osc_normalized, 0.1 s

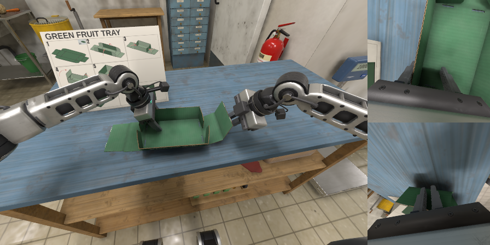R 438 -202 52, 35 41 -84, -93 2 -37, 13. L 506 36 21, 14 -32 -94, -99 5 -16, 60. Base. Head -7 47. Camera 118 -10 412, 68 -9 -73, -13 -99 0

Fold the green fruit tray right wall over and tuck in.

[-0.084, 0.048, 0.012, 0.000, 0.003, -0.004, 0.30, 0.000, 0.000, 0.000, 0.000, 0.000, 0.000, -0.09, 0.000, 0.000, 0.000, 0.000, 0.000]
